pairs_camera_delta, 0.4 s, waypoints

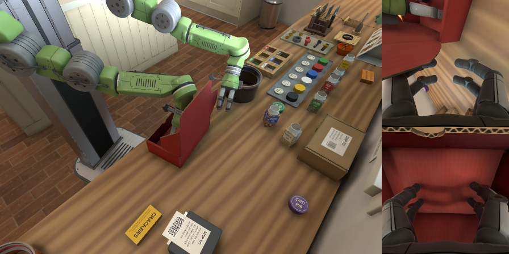R -30 36 891, -1 64 76, 47 -67 57, 96, tips 18 -56 147, 18 56 147, -18 56 146, -18 -56 147. L 132 -65 881, -23 96 14, 22 -9 97, 30, tips 19 23 131, 18 -23 131, -18 -23 131, -18 23 130. Base. Camera 727, 0 -64 -77

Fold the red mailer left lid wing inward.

R: position x=-1 y=+11 z=+11 rotation rx=+0.1 ry=+0.5 rz=-0.3 grip=+1 thumb thumb_x=+0 thumb_y=+0 thumb_z=+0 index index_x=+0 index_y=+0 index_z=+0 middle middle_x=+0 middle_y=+0 middle_z=+0 ring ring_x=+0 ring_y=+0 ring_z=+0 | L: position x=-1 y=-2 z=+0 rotation rx=-0.1 ry=+0.0 rz=-0.1 grip=-1 thumb thumb_x=+0 thumb_y=+0 thumb_z=+0 index index_x=+0 index_y=+0 index_z=+0 middle middle_x=+0 middle_y=+0 middle_z=+0 ring ring_x=+0 ring_y=+0 ring_z=+0 | base forward=+0 left=+0 turn_left=+0.0
